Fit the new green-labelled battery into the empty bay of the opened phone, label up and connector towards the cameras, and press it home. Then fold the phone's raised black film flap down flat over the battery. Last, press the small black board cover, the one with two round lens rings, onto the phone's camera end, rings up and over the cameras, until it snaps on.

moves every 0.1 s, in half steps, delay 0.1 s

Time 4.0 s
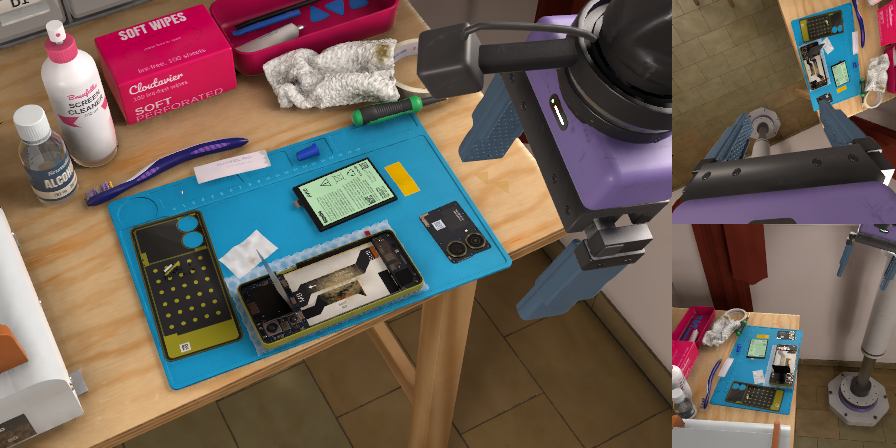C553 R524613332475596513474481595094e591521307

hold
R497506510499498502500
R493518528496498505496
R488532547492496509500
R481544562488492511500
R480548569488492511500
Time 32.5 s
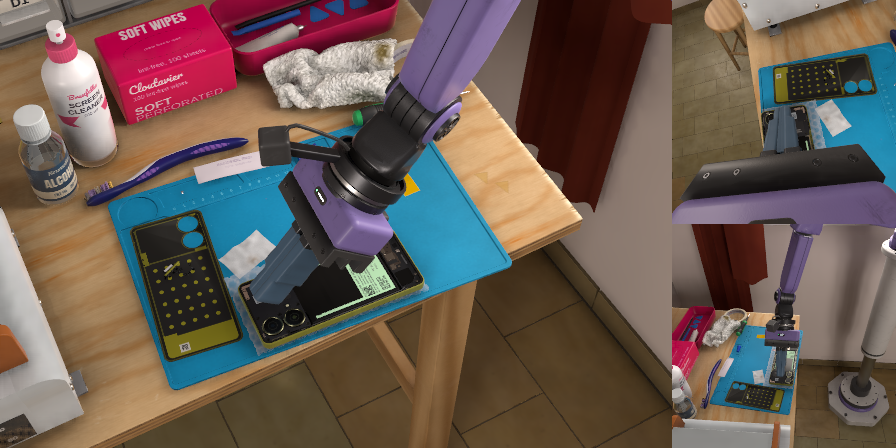C553 R481679364441575471459502591000e535573365

R511468506500498500540
R527454514500500500540
R545446521501500498540
R554444526501500498540
R554448523500500497540
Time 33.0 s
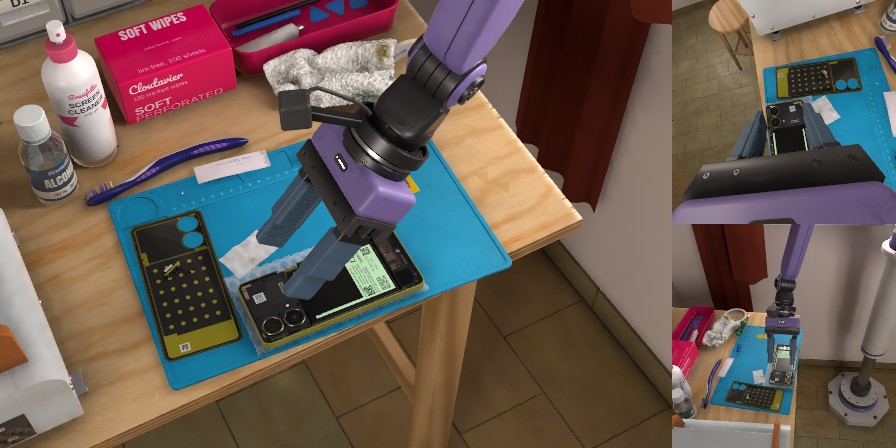C553 R488667367441576471458502591066e543561367

R542460518498500499514
R528472513
R513486506
R504496501
hold
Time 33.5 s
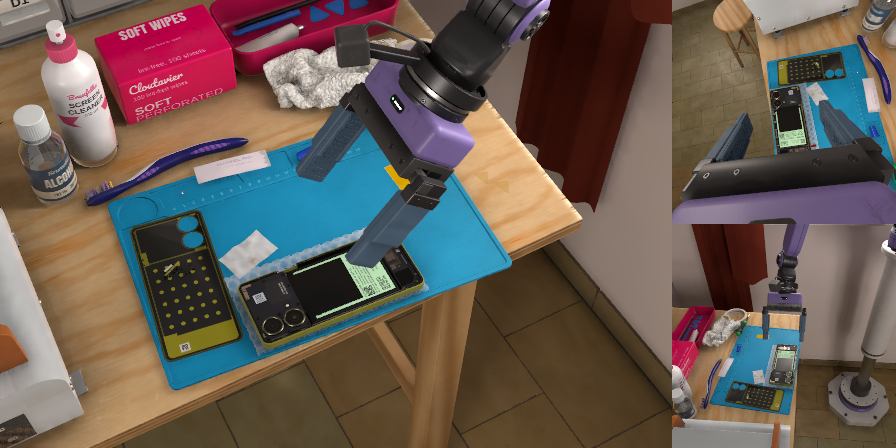C553 R496659371442576471458503591094e548554368

hold
hold
hold
hold
hold
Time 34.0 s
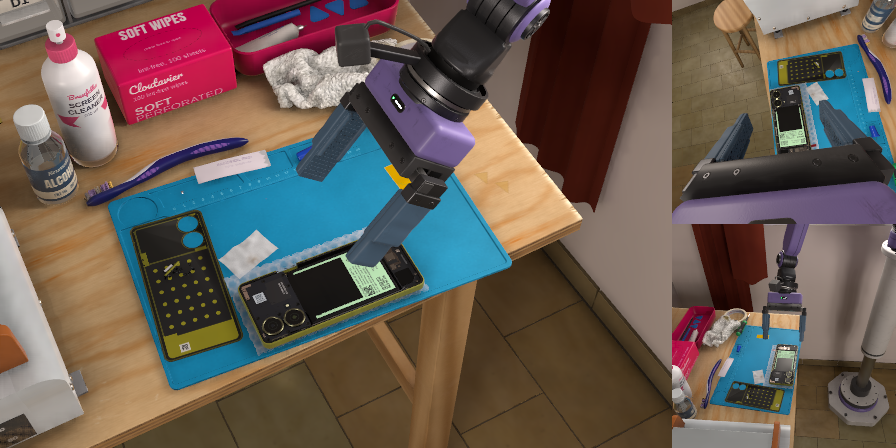C553 R496659371442576471458503591094e548554368

hold
hold
hold
hold
hold
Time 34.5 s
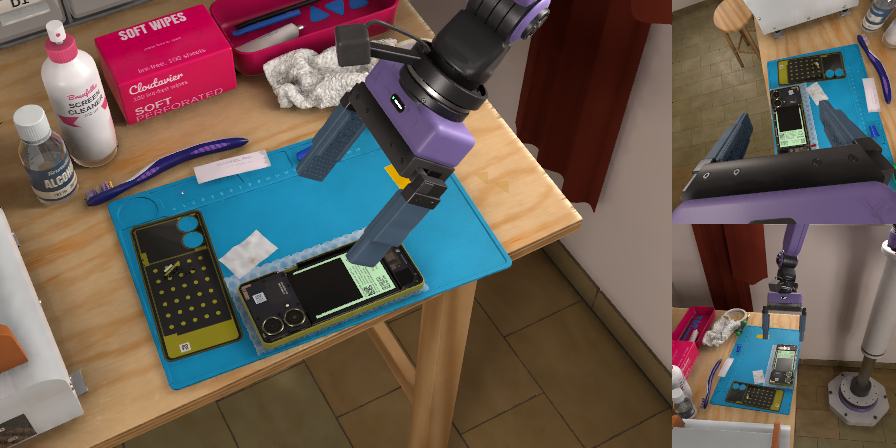C553 R496659371442576471458503591094e548554368

done
